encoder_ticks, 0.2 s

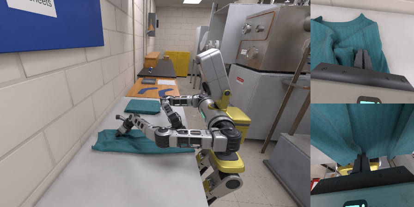R joints 79 20 -91 123 -73 89 -85, 187 -33 876, -47 -7 -88, 14 -99 0, 3. L joints 83 -2 -92 51 -126 53 -129, 668 -56 884, 65 -16 -74, -24 -97 0, 3. Torso joints 355. Base. Camera 365 760 1501, 4 -91 -41, -100 -6 4
2949,2272,1015,3451,1217,3061,1086,3,2992,2028,999,2625,616,2657,584,3,355,0,0,2048

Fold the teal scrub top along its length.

2958,2270,1027,3448,1232,3064,1097,0,3010,2044,1005,2654,628,2674,579,2,355,0,0,2048
